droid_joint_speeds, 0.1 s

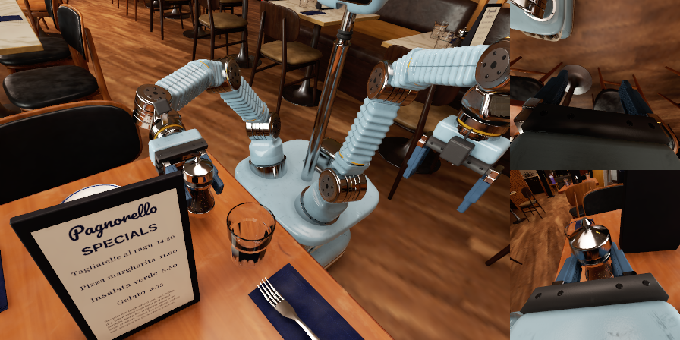R joints -28 41 5 58 50 56 102, 561 213 96, 3 97 -26, 100 -3 1, 51. L joints 70 -23 19 75 -5 111 -53, 203 451 116, 0 0 -100, -1 100 0, 94. Torso joints 159. Camera 726 535 454, -50 -57 -65, -79 60 8

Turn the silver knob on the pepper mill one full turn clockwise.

[0.04, -0.13, 0.03, 0.22, 0.05, -0.21, -0.24, 0.57, 0.28, -0.16, 0.33, 0.13, 0.38, -0.14, 1.24, 0.00, 0.000]
